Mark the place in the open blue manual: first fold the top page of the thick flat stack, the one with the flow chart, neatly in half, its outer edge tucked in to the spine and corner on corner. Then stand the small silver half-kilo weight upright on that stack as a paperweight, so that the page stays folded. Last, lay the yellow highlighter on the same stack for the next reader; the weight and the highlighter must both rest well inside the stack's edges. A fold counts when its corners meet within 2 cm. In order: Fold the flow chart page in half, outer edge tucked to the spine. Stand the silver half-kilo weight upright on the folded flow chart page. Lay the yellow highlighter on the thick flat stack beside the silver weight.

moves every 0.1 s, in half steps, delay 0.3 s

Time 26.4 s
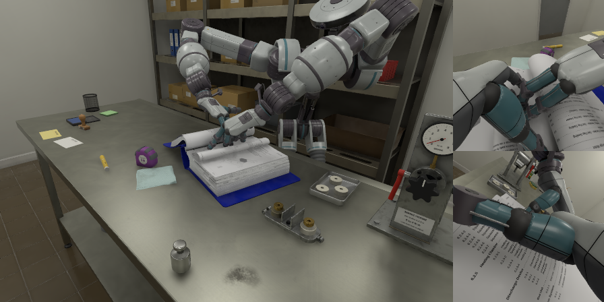C525 R493601500504598479552480417107t655503540i530630653m506630654e455506632 L502598483473587542582498557083t522514652i530370654m508450580e631489496

R500502500
R500504500
hold
R500502500
hold
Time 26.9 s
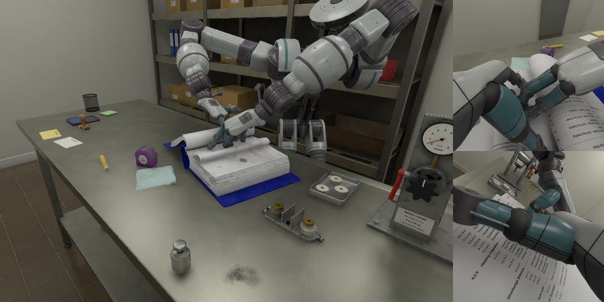C525 R493601500504598479552480417107t655503540i530630653m506630654e455506632 L502598483473587542582498557083t522514652i530370654m508450580e631489496

hold
L502492497499500502500
L504484495
L507474491497500500500
L508470486
L511470483494500498500
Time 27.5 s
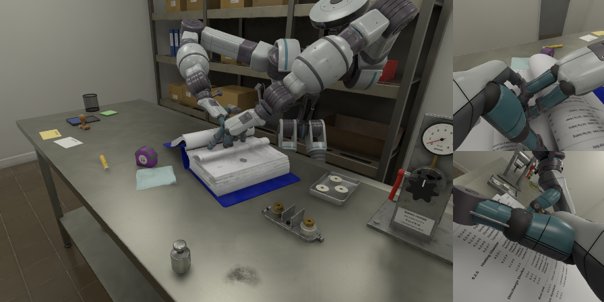C525 R493601500504598479552480417107t655503540i530630653m506630654e455506632 L502598483473587541582498557083t522514652i530370654m508450580e632488496

L513476480494500495500
L513476477494500495500
L514478475494500495500
L514484478492500497500
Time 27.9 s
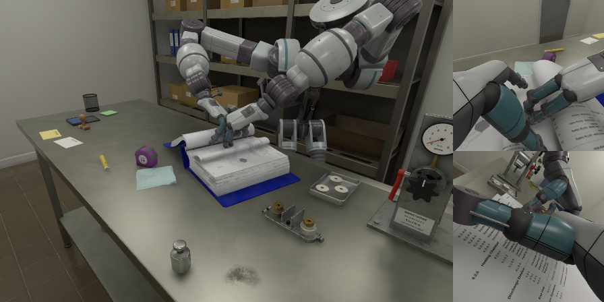C525 R493601500504598479552480417107t655503540i530630653m506630654e455506632 L504592480473588539582500558083t522514652i530370654m508450580e634484498

L509490485494500495500
L505494491
hold
L500500500
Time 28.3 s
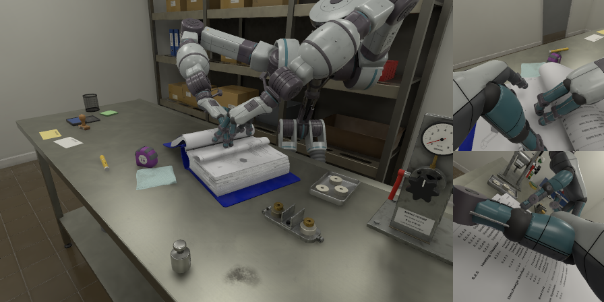C525 R493601500504598479552480417107t655503540i530630653m506631654e455506632 L507587475476591534582500558083t522514652i530370654m508450580e634478501

hold
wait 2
R499500502502500501500
R496500505504500501500
R497498508508502503500
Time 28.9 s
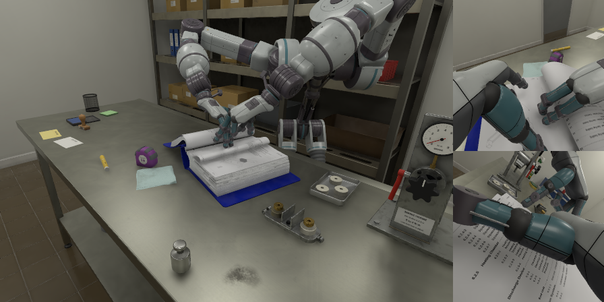C525 R493601500504598479552480417108t655503540i530630653m506631654e455506632 L508587474477591533582500558083t522514652i530370654m508450580e633477502

R497498508510502503500
R497498508510502503500
R495500509510500503500
R495500509512500504500
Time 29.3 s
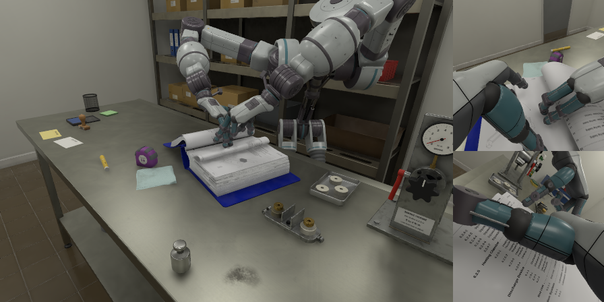C525 R493601501503598482551483416108t655503540i530631653m506632654e455504631 L507587474477591533582500558083t522514652i530370654m508450580e633477502

R495500509512502504500
R497502508510502503500
R497504508508500503500
R496504505508500503500
